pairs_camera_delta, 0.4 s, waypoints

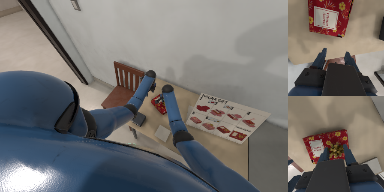R 187 62 887, 13 46 88, 62 66 -43, 47. L 50 -27 937, 0 55 84, -79 52 -34, 60. Base. Camera 866, 0 -54 -84

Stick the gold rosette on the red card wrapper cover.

R: position x=+0 y=+1 z=+2 rotation rx=+0.4 ry=+0.0 rz=+0.0 grip=-3 | L: position x=+0 y=+0 z=-1 rotation rx=+0.1 ry=+0.0 rz=+0.0 | base forward=+0 left=+0 turn_left=+0.0
